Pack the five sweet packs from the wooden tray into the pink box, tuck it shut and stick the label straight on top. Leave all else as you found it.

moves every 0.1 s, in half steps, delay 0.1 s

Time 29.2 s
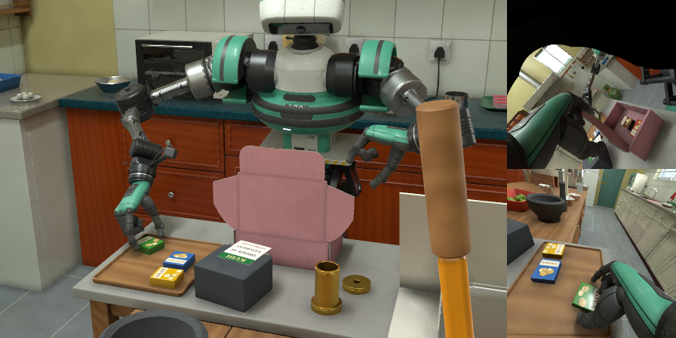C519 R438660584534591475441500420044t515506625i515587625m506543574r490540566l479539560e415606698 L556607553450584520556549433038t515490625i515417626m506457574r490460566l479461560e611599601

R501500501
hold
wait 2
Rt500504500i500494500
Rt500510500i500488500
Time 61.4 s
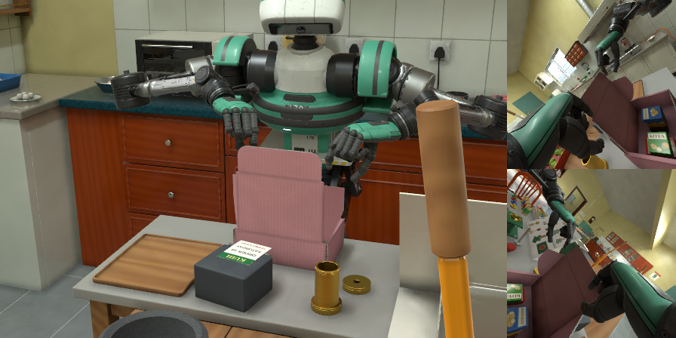C519 R497604580513587452543452424013t515526624i516566626m506544574r490540566l479539560e417591675 L547610561453588489587548514030t515485624i515424626m506456574r490460566l479461560e646600626

R517474491515530484500t500505499i500493499m500500499r500500499l500500499 L506502481531498502500t500499500i500498500m500500501r500500501l501500500
R517478491516530482500t499502500i499499500m500500501r500501500l501500500 L504504481531498502500
R515478492516530482500t500503500i500497499m500499500r500500499 L504504481533498500500t500501500
R514480491515530484500t500500501i500503500m500500501r500500501 L501504482533498500500
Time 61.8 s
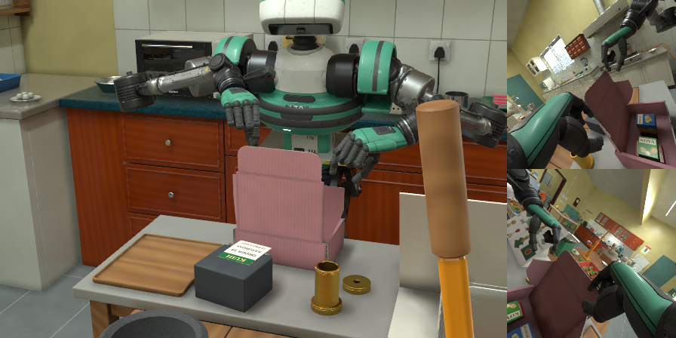C519 R501599578515590459519457412008t515529624i515561625m506544574r490540566l479539559e421590667 L548611558453588509586544526026t515482624i515424626m506457575r490460566l479461559e640604621

R514482488515530484500i500502500 L501504482531498502500
R514484483515530484500 L501506482531498502500r500500499e474500478
R512488478515530484500 L501506482533498500500
R511492477515530481500 L499504483531496499500
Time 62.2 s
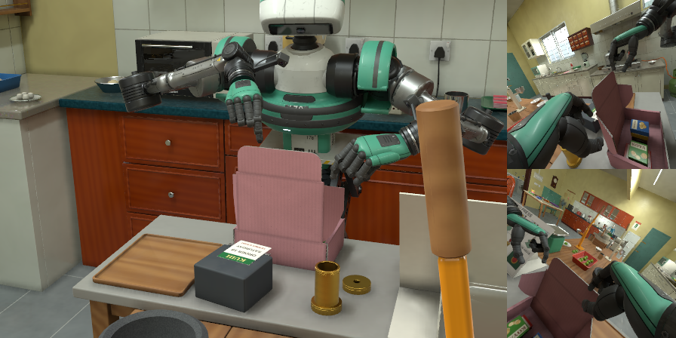C519 R504595575519592466491467406009t515529625i516564625m506544575r490540566l479539560e429587656 L548612555452582531585536537028t515483624i515423626m506456575r490460566l479461559e633605615

R509498473515530481500 L499506483530496500500
R506502467514528483500 L499506483530498500500
R505504472512524487500 L500504486526498502500
R502504483507514493500 L500502492516498501500
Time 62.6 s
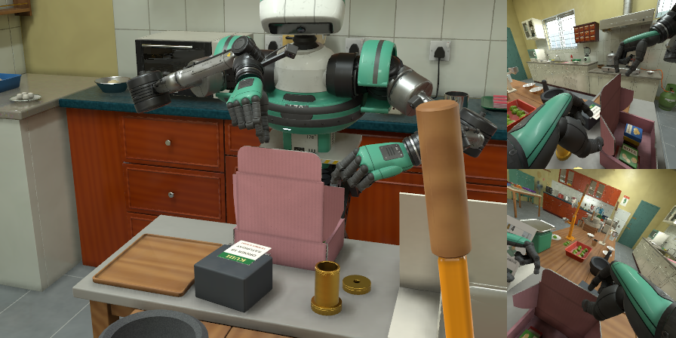C519 R506594570524593471470478407009t515529625i516564625m506544575r490540566l479539560e434587651 L548613552451574546585528545028t515483624i515423626m506456575r490460566l479461559e628605611

L500500497
R500500500500500500500
hold
hold
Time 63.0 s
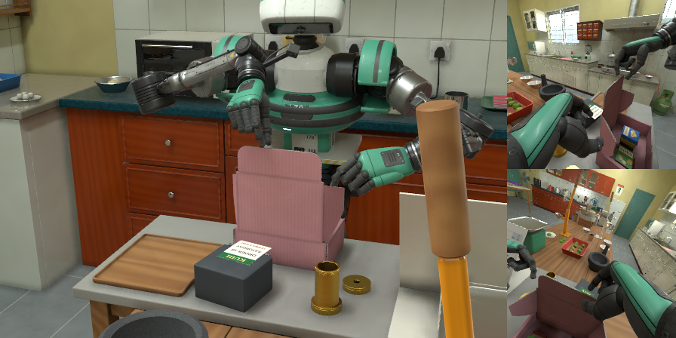C519 R506595568525593472464483409009t515529625i516564625m506544575r490540566l479539560e437587649 L548613551450571551584525548028t515483624i515423626m506456575r490460566l479461559e626605610

hold
hold
R503508497t500503500
R505520491t500506500i500497501
R507526487t500506500
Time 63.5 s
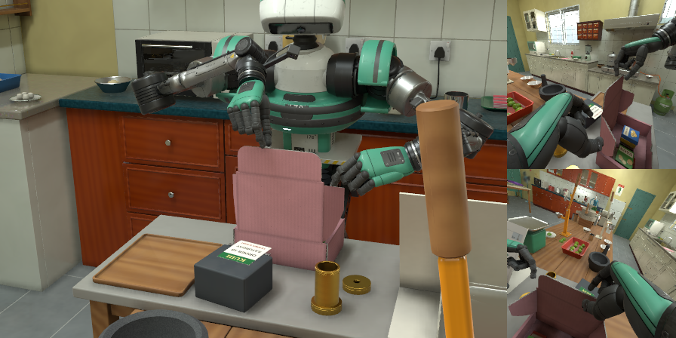C519 R506596567525593472464483408008t515531625i516564625m506544575r490540566l479539560e437587649 L548613551451571550584525548028t515483624i515423626m506456575r490460566l479461559e626605610

R505524488t500506500i500495500
R504516493497500500500t500506500i501493500
R504508498494500500500t500505500i501493500
R501502501493500502500t500506500i501493500
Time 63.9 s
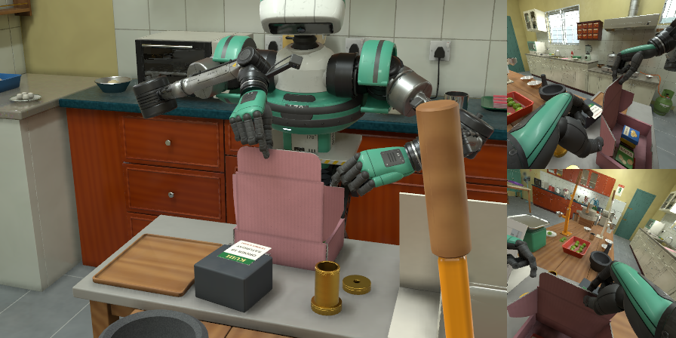C519 R507601565525592471464481409000t515538625i516557626m506544575r490540566l479539560e438590648 L548613551451571550584525548028t515483624i515423626m506456575r490460566l479461559e626605610

R499500501494500503500t500506498i501494498m500500499r500500499
R500502500494500503500t502518492i503483492m500500497r500500498l500500498e494496503
R501504501492502503500t503529485i505471484r500500497
R503502508482502508500t504534481i507467480m500500497r500500497l500500497
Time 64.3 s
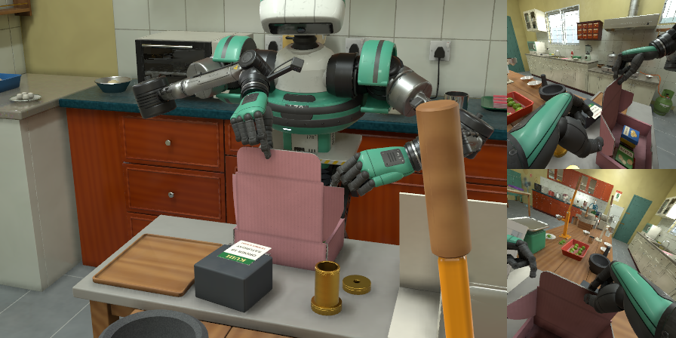C519 R507601565523591466464476410000t516542624i517554626m506544572r490540564l479539558e437590649 L548613551451571550584525548028t515483624i515423626m506456575r490460566l479461559e626606610

R506502517472500509500t503532483m500500497r500500497
R508502521466498513500m500500497r500500497l501500498
R508502524465500514500m500500497r500500497l501501498
R509504522465500514500t504532483m500500497r500500497l501501498
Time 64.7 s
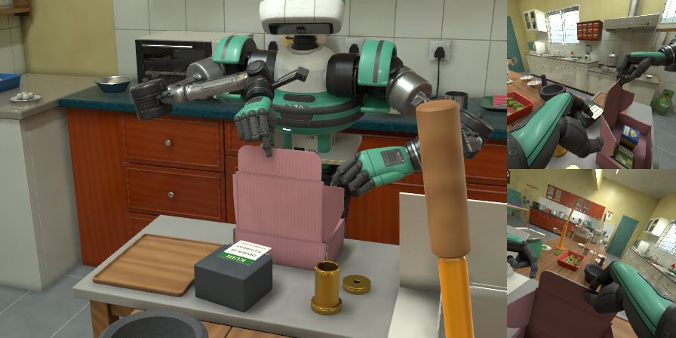C519 R508601567517585450467457416000t516543624i516554625m506544569r490540561l479539556e435592651 L548613551451571550584525548028t515483624i515423626m506456575r490460566l479461559e626606610

R509506522464500513500i507467481m500500497l500500498e492514512
R509508522464500513500m500500497r500501497l500500498e493514510
R509510522465500514500
R509514522465500514500t503531483m500500497l500501498
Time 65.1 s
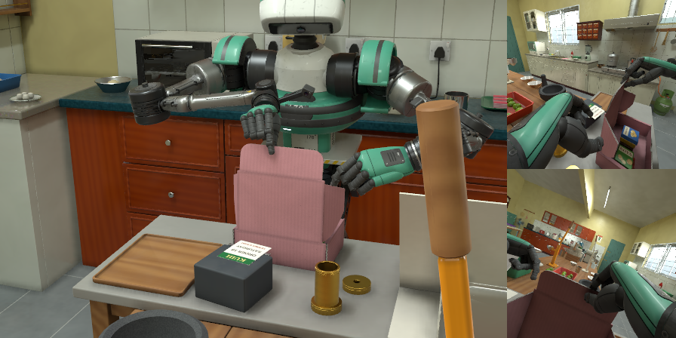C519 R510602572509571430472434430000t516543624i516555626m506544565r490541558l479540553e433595653 L548613551451571550584525548028t515483624i515423626m506456575r490460566l479461559e626605610

R508520521464500515500
R508524521464500515500m500501498r499501499
R506528520465500514500e504524504
R506536517465502514500e507524501
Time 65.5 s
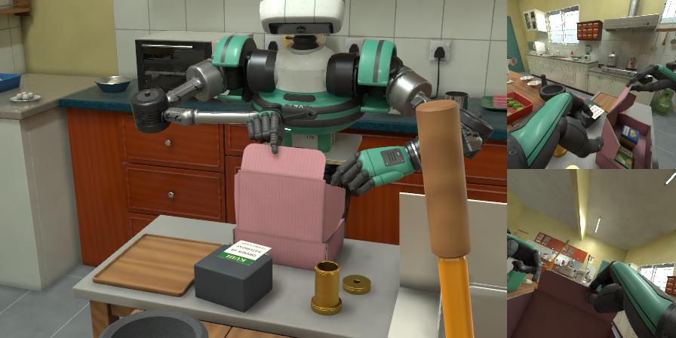C519 R512604576503551414480416449000t516544623i516555626m506545563r490542557l479541551e433601655 L548613551451571550584525548028t515483624i515423626m506456575r490460566l479461559e626605610

R505544513465502514500t502529485i507465480r500501499l500501499e510528501
R503552508467500515500e513532501
R500560503468500514500e514532500
R497562494473500511500
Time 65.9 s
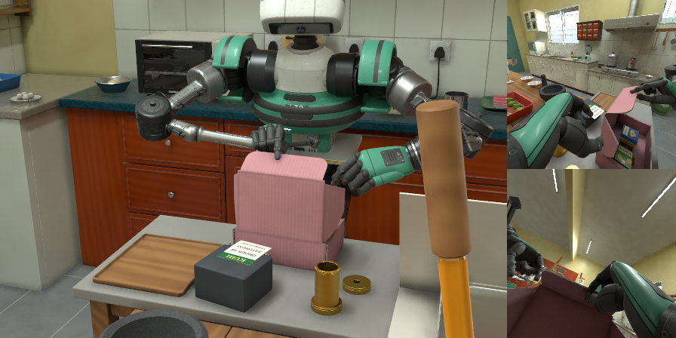C519 R513611579499528404489404473000t515544623i516555626m506545563r490542556l478542551e435606655 L548613551451571550584525548028t515483624i515423626m506456575r490460566l479461559e626606610

R495556487482502508500
R495538490492502506500t504531483r500501500
hold
R497512494
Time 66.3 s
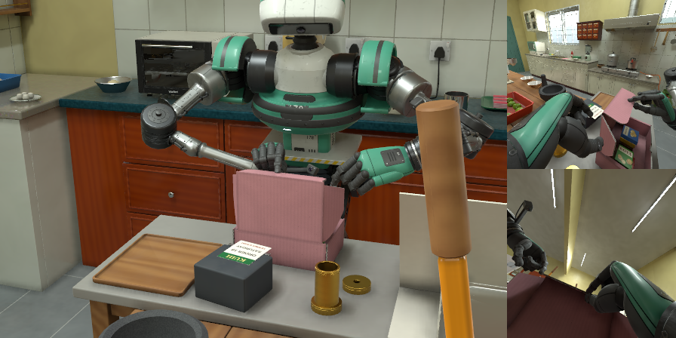C519 R513618578498514401494401486000t514542624i517555626m506545563r490543556l478542551e438611654 L548613551451571550584525548028t515483624i515423626m506456575r490460566l479461559e626606610

hold
R497508494508500500500t504525488i505473486
R497494497521502495500t501509497i501490497
R499478499535502489500t500499500i500501500e486482503
R499468501541502486500t500499500e485474502
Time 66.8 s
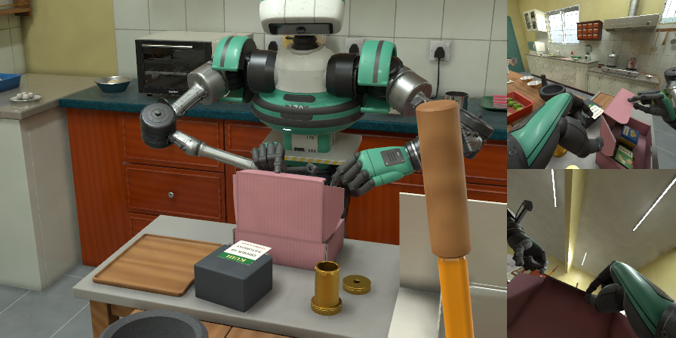C519 R513617578498518402492402482000t514541624i516555626m506545563r490543556l478542551e438610655 L548613551451571550584525548028t515483624i515423626m506456575r490460566l479461559e626606610

R499466501541500486500t500499500i500502500e487474502
R497466497541500486500t500498500i500501500e489476500
R496466496539500484500t500494499i499504499m500500502r500499501l500499501e491476497
R497466500538500486500t501488500i499511499r500500503l501497503e493474496
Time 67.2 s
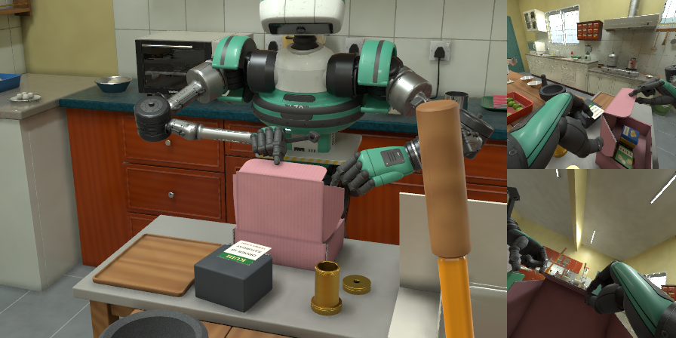C519 R513611579501545411482412455000t514540624i516558626m506545563r490543556l478542551e435605655 L548613551451571550584525548028t515483624i515423626m506456575r490460566l479461559e626606610

R496466504538500486500t501484500i499518498m500499507r500499505l500499504e496474496
R495466509538500486500t501483500i500517499m500497506r500497505l500499503e494474497
R489470512538498486500i499508500m500499506r500498505l500499505e489474503
R479480511532488486500t500494500i500502501m500500505r500499505l501499504
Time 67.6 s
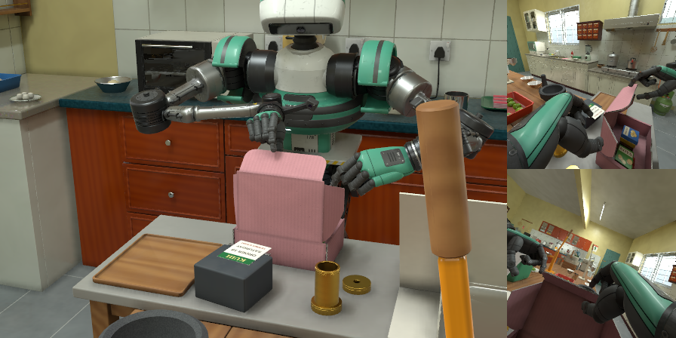C519 R512605580507567426473430434020t515524624i515575624m506543569r490541561l478540554e433600655 L548613551451571550584525548028t515483624i515423626m506456575r490460566l479461559e626605610

R468494508528478485500i500499501l501500504
R458506504521472484500
R453512503518468484500
R450516498515466484500
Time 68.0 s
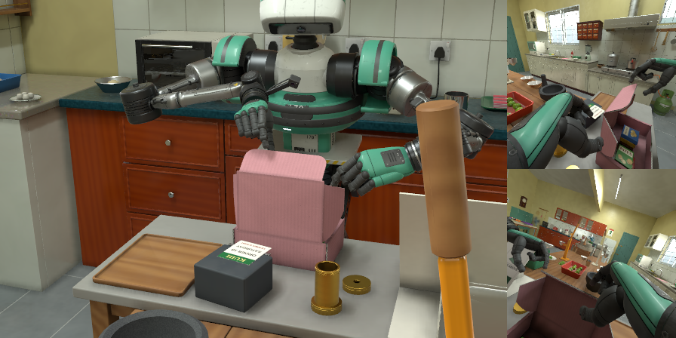C519 R507604582524579443477448418027t515517624i515577625m506543574r490540566l479539559e425597664 L548613551450571550584525548028t515483624i515423626m506456575r490460566l479461559e626605610

R450514492515466484500
R450516489515466484500
R449516485516466482500
R449516485516466482500
